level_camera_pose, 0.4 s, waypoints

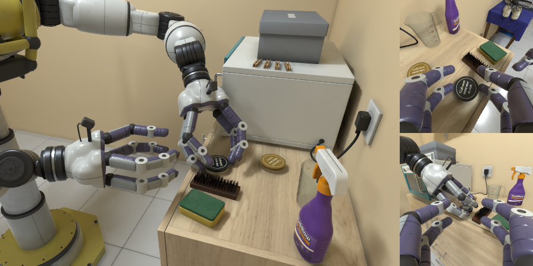R -90 410 595, 95 9 31, 32 0 -95, 85, tips 29 -55 235, 29 55 235, -29 55 234, -29 -55 235. L 58 455 633, 26 69 -68, -93 0 -36, 62, tips 29 43 235, 29 -45 235, -29 -49 235, -29 48 235. Camera 501, 0 51 86, 100 -1 0
R477603399595509531532500405085t500500500i500500500m500500500r500500500 L515614408526569432407500464062t500500500i500500500m500500500r500500500

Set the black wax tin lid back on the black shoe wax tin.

Ri500501500m500501500 L515614408526569432407500464036t500485496i500519495m500520494r500480495
